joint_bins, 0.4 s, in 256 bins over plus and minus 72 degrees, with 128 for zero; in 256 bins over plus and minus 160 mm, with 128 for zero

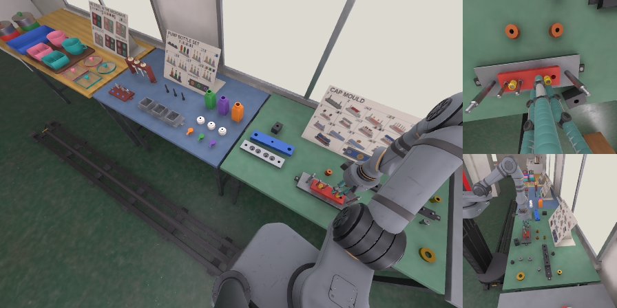R joints -7 7 50 128 12 2 -57, 507 19 84, 1 1 -100, 70 -72 0, 21. Torso joints 874. Base. Head 40 60. Camera -9 211 891, 38 32 -87, 64 -77 0

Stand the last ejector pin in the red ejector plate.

129 129 112 129 107 146 137 43 128 128 128 128 128 128
